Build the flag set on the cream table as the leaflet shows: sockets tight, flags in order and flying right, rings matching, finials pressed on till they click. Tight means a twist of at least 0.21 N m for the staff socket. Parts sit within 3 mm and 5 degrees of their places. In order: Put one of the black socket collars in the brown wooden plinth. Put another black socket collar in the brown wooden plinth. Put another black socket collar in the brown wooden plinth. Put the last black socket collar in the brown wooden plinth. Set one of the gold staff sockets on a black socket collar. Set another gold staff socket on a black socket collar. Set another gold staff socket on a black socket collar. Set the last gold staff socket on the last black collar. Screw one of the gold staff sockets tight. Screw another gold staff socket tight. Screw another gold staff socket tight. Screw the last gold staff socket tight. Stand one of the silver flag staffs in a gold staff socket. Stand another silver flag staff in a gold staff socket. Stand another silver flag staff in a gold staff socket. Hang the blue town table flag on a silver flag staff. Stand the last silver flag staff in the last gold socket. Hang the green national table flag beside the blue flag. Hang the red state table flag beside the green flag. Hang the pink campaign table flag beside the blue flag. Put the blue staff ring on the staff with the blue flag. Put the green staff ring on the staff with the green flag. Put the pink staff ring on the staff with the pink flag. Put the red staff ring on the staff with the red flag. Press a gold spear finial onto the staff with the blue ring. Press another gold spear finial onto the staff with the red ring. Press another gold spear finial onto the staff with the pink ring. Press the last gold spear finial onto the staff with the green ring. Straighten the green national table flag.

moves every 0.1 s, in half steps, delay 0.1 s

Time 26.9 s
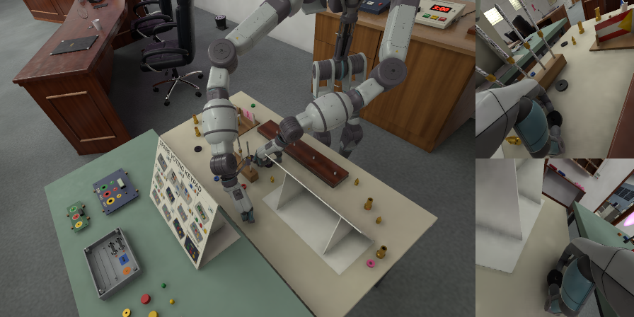C547 R474755405498600505535506406019t524530633i525585635m508554585e468636518 L504755471505600501599495509020t525471633i526414635m508446585e632671502

Rm500501497
Lt500498499i500504499m500499498
hold
R500502500 Lt500497499i500505499
R500498500m500499502 L500498500t500493498i501508498
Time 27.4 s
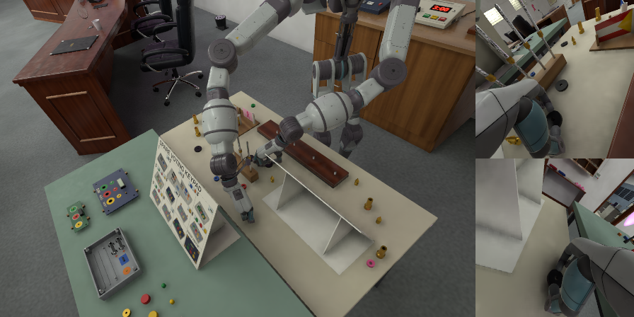C547 R474755405498600505535506406020t525530633i525585635m509555581e468636518 L504755471505600501599495509021t524470633i526414635m508445581e632671502

R500492500m500499504 L500492500t500492497i501509497
R500480500 L501482499t501490497i502510497m500500499
R500464500t500504499i501494498e486470506 L504470499
R500438503e478452512 L527460495500504500500t501489496i501511497m500500499
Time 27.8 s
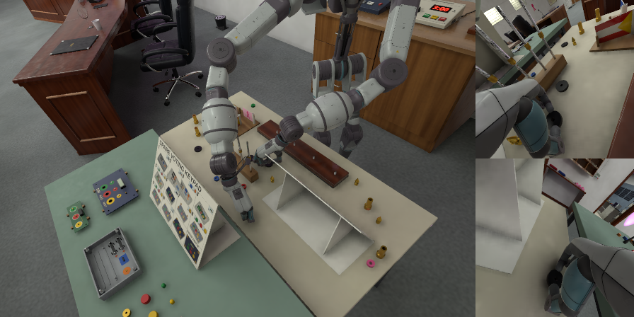C547 R473753405498600505535506406019t525530633i525584635m508554585e467634518 L504754470506600501599494509020t524470634i526415635m508445581e633671501

R499416504t500505499i501493498 L552454492500508500500
R502398507t500506498m500500499 L580454486500512503500
R506394514t500507497i501492497 L597458486501514504500
R507390518500502500500 L606462483503514503500i502510496m500500499e610488470
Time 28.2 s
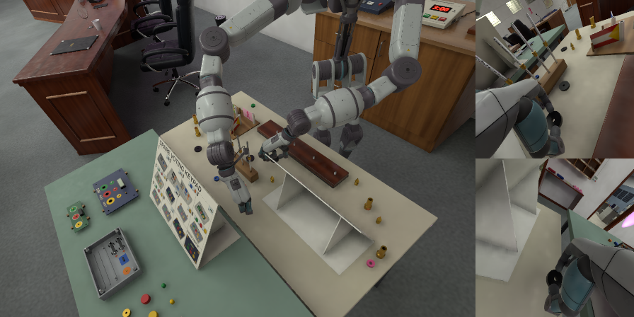C547 R474737405498600505535505406018t525530634i526583635m508554585e461623523 L514745469505600499600495504020t524470634i525416635m509445580e645669496

R510390524t500509497i502491496m500501498 L606464483503516503500e604482473
R510394532501502499500 L607470481501516501500e603482480
R513398541501502499500 L607474481501516501500e600486489
R518402551501504499500t500510496i501489496m500500498 L600480483503516503500e589488494
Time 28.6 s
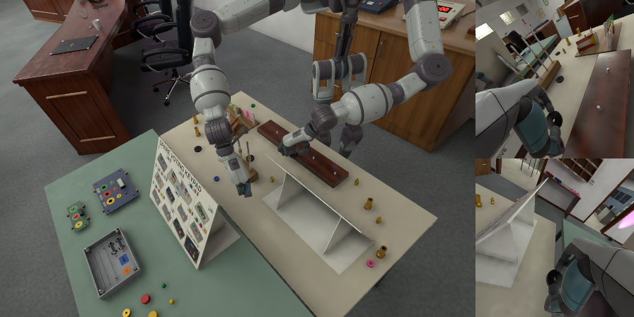C547 R476713410498600504534505406019t525530634i526583635m508555583e453611534 L536737465502600499600498493020t524470634i526416635m509445579e668666491

R522408560501504499500 L589490486504514501500
R528418572501504499500t500512496m500500498 L562506491503508500500
R532430582501506499500 L534514494501504499500
R534448591500506497500 L513512498
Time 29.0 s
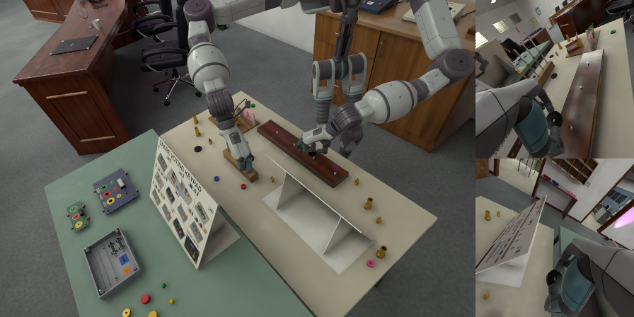C547 R480694422498600503531504405019t525530634i525583635m509555581e448603550 L554735462500600499599500484020t524470634i526416635m509445579e684664491

R534460597500506497500i502488495m500501499
R537474603501506499500
R541486604501506499500e493482591
R543498605501506499500
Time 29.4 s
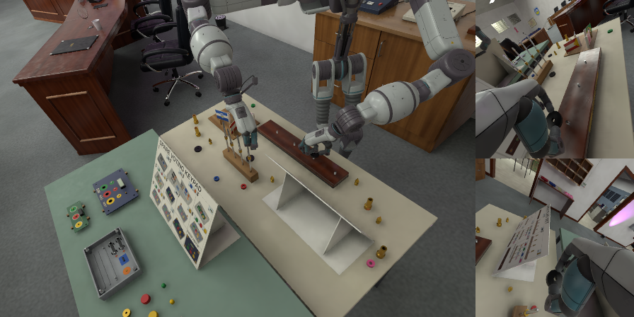C547 R488684443498600503526503404019t525530635i526583635m509556579e444597569 L555736462501600500599499483020t524470634i526416635m509445579e685665491

R543506605500508497500 L500502500
R540516605500508497500
R540520605501506499500e507486576
R540524603500506500500 Lt502488496i501510497
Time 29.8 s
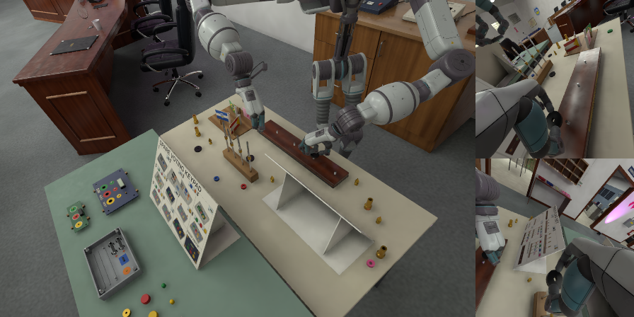C547 R497685465499600502521502402019t525530635i526583635m509556579e444593587 L556736462501600500599499483020t524470634i526416635m509445579e685665491

R540530600499506499500
R538540598501506499500e511494563
R537546597501506499500e512504562
R535554593500506500500
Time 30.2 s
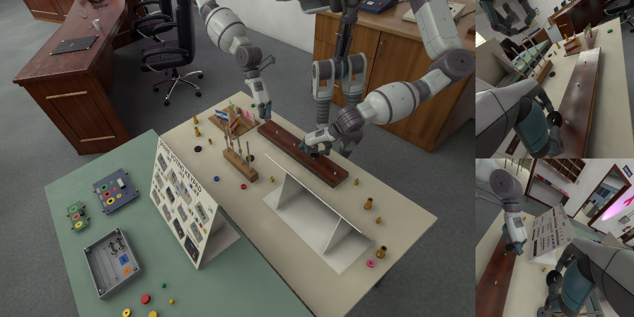C547 R505691487499600501516501401019t525530635i526583635m509556579e446591602 L556736462501600500599499483020t524470634i525416635m509445579e685665491

R534562586499506499500
R531574577501506499500e508530535
R526582568501504499500e508544530
R522592555500502500500e501542504
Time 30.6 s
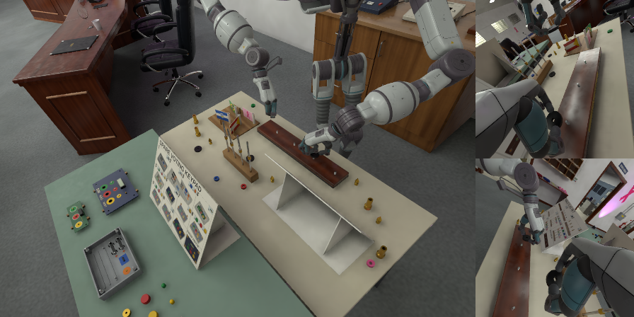C547 R512704505500600501512501401019t525530635i526583635m509556579e449596612 L556736462501600500599499483020t524470634i525416635m509445579e685665491

R516600544500502500500e491528466
R510600530500502500500e482518430
R506592517e479512410
R503568508e482502407
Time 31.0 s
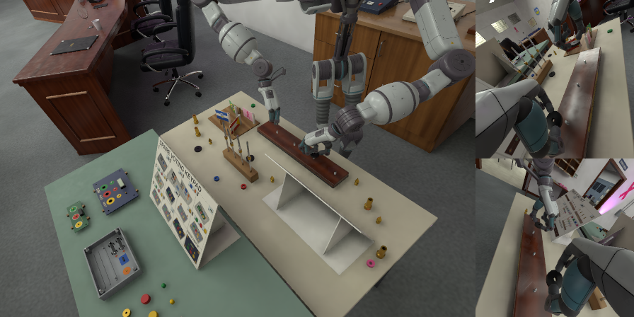C547 R516725515500600500510500400019t525530635i526583635m509556579e447603607 L556736462501600500599499483020t524470634i525416635m509445579e685665491

R501544504e486492417
R501520501e492492451
R501508501500500500500
hold
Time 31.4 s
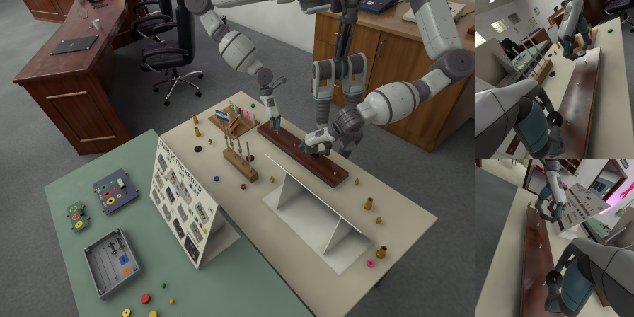C547 R516736516500600501510501400019t525530635i526583635m509556579e445603591 L555736462501600500599499483020t524470634i525416635m509445579e685665491

hold
R501504501503500500500 L503508506
R504512501506500500500e497498469 L504516513500500497500
R510522501508500500500e495498442 L506526520500500494500
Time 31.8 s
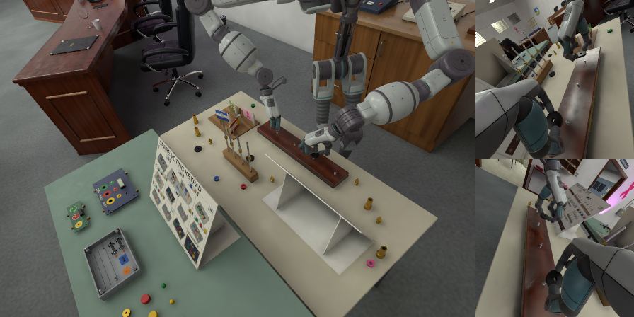C547 R517736517500600501510501400019t525530635i526583635m509556579e445603590 L556737462501600500599499483020t524470634i525416635m509445579e685665491

R513526504511500500500e498500428 L506528523500500494500
R509524503e499502443 L503528517499500496500
R504518499504500499500e499500460 L497518506
R500514494 L494512500
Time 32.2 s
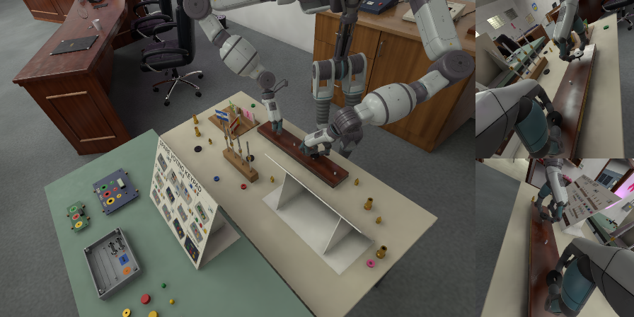C547 R519741517501600507510507401019t525530635i526583635m509556579e444603578 L557742466504600499599496483020t524470634i525416635m509445579e685667492

R497510494 L496510499
R497510497 L497512500
R500508500 L500510500501500499500t503488495
R500506500
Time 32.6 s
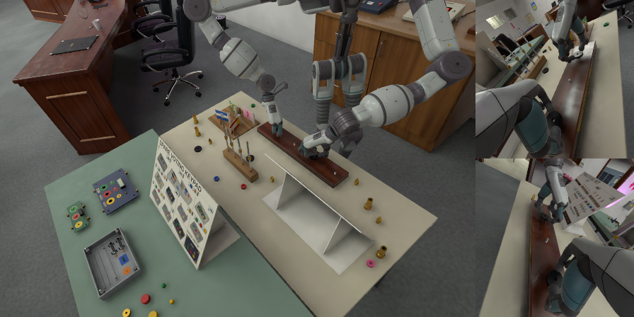C547 R518743517501600508510508401019t525530635i526583635m509556579e444603573 L556745466505600499598495483020t524470634i525416635m509445579e684668493

hold
hold
hold
R500504500 L500506500
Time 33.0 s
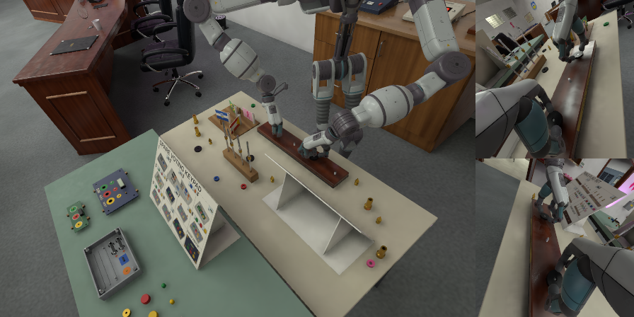C547 R518744517501600508510508401019t525530635i526583635m509556579e444604572 L556745466505600499598495483020t525470634i525416635m509445579e683668493

R500510500 L500512500
R500514500 L500514500
R500512500 L500512500
hold
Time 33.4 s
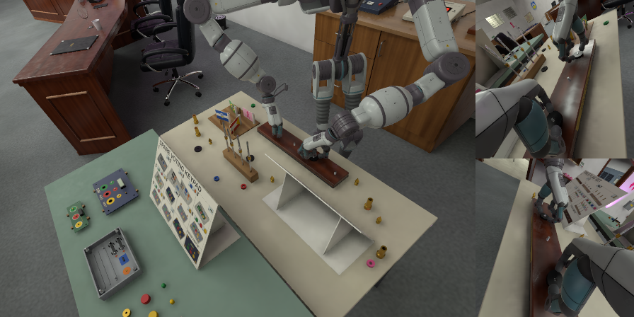C547 R518746517501600508510508401019t525530635i526583635m509556579e444604570 L556747466505600499598495483020t525470634i525416635m509445579e683669493

hold
L500502500
hold
Rt500506498i501494498 Lt500494498i501505499
Rt500500501i500499500 Lt499500500i500501500
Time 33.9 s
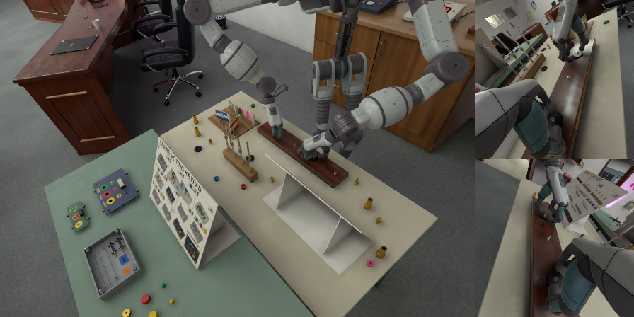C547 R519746517501600508510508401019t525530634i526583635m509556579e444605569 L556748466505600499598495483020t525470634i525415635m509445579e683669494

Rt500499500i500501500 Lt500501500i500499500
R499502499
Rt500498500i500502500 Lt501502500i500499500
Rt500498500 Li500499500
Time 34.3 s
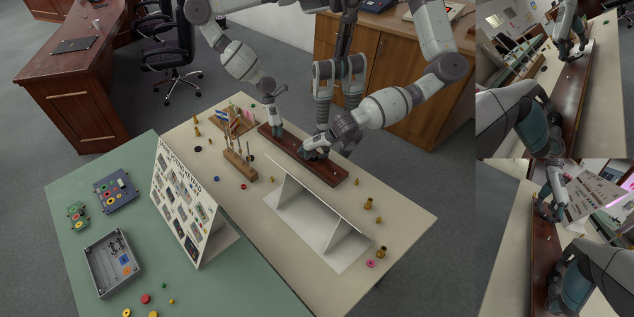C547 R518747517501600508510508401020t524529634i525584636m509556579e444605569 L556748467505600499598495483021t525471634i525414635m509445579e683669494

Rt500494500i499505500m500500501 Lt500506501i499494500m500500501
Rt500493502i499509500m500499506 Lt498507503i498490502m500501506
Rt500496501i499507501m500498509 Lt498504501i498490502m500500507
Rm500499509 Lt499500500i499492502m500500507
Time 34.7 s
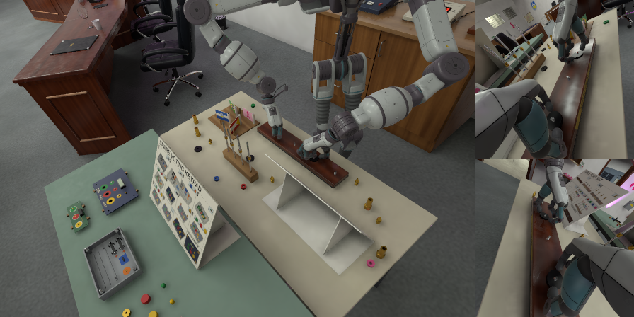C547 R518747516501600508510508401029t524523635i525590636m509556581e444605569 L556748466505600499598495483029t525477635i525410635m509445581e683669494

Rm500500507 Lm500500507
R500502500i500502501m500500504 Lm500501506
R500496500 L500500500
R500486500i499502501m500500501 L500490500i499497502m500500502
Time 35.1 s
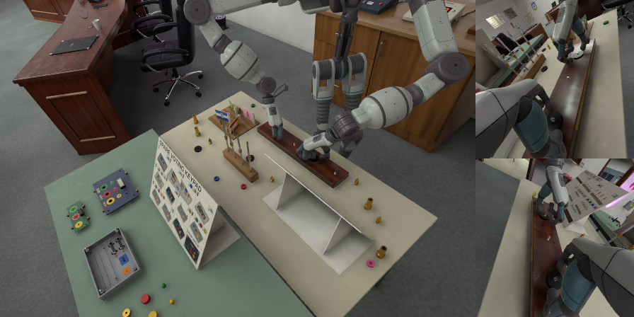C547 R518746517501600508510508401031t524522636i524592636m508555592e444605569 L556748466505600499598495483031t524477635i524405636m509446591e683669494

R493472499 L500472500500500500500i499498502
R480458497497500500500i500499500e498470554 L500448500500500503500i500502500
R459450499494500500500e500452564 L500436500i501504499
R435448498493500502500e503440575 L501434501500500506500
